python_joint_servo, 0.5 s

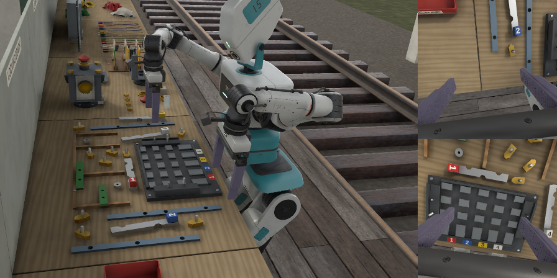R joints 119 8 -93 77 -62 97 -110, 440 6 243, 0 0 -100, 0 -100 0, 128. L joints 16 120 -10 85 127 -98 -5, 328 539 262, 6 -14 -99, 4 -99 14, 128. Torso joints 281. Base. Camera 729 1620 953, -27 -85 -44, -96 27 7
right.servo_j([2.073, 0.145, -1.624, 1.347, -1.088, 1.699, -1.922])
right.gripper.move(0.128)
left.servo_j([0.288, 2.088, -0.170, 1.491, 2.209, -1.713, -0.084])
left.gripper.move(0.128)
torso.move(0.281)
base.move(0.000, 0.000, 0.000)

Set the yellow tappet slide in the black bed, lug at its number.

right.servo_j([2.072, 0.146, -1.625, 1.349, -1.089, 1.698, -1.921])
left.servo_j([0.619, 1.883, -0.442, 1.519, 2.183, -1.742, -0.107])
